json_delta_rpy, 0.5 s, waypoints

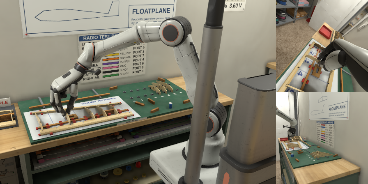R 500 450 68, -1 5 -100, 0 100 5, 0, tips 21 55 177, 33 76 179, 9 76 178, -15 59 84, -31 57 76. Camera -654 720 669, 80 -45 -40, -47 -88 4

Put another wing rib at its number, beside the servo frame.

{"arm": {"position": {"x": -0.5, "y": -0.3, "z": -11.0}, "rotation": {"roll": 0.0, "pitch": -0.1, "yaw": 0.0}, "thumb": {"thumb_x": 0.9, "thumb_y": 5.1, "thumb_z": -1.3}, "index": {"index_x": -0.7, "index_y": -2.9, "index_z": -1.0}, "middle": {"middle_x": -0.3, "middle_y": -2.7, "middle_z": -1.1}, "ring": {"ring_x": -0.3, "ring_y": 0.3, "ring_z": -0.4}, "little": {"little_x": 0.6, "little_y": -0.1, "little_z": 0.0}}}
